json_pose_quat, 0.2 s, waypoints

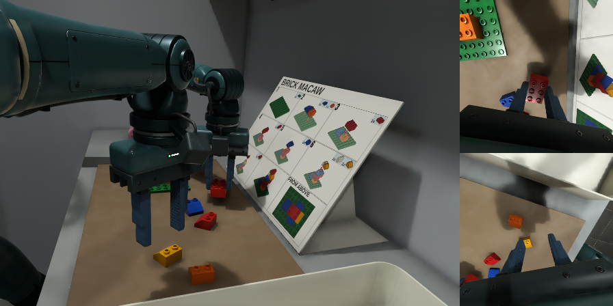R 387 -268 99, 0 -1 -100, -85 -52 0, 44. L 532 -40 52, 1 0 -100, 94 -33 1, 31. Base. Camera 349 -644 327, 30 90 -31, 95 -30 6
{"right": {"position": [0.387, -0.268, 0.099], "rotation": [0.002, 0.872, -0.490, 0.003], "gripper": 0.044}, "left": {"position": [0.532, -0.040, 0.052], "rotation": [0.002, 0.817, 0.577, 0.003], "gripper": 0.031}, "base": [0.000, 0.000, 0.000]}

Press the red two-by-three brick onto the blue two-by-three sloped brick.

{"right": {"position": [0.386, -0.267, 0.099], "rotation": [0.003, 0.873, -0.488, 0.004]}, "left": {"position": [0.483, 0.013, 0.077], "rotation": [-0.003, 0.940, 0.342, 0.004], "gripper": 0.000}, "base": [-0.001, 0.000, 0.000]}
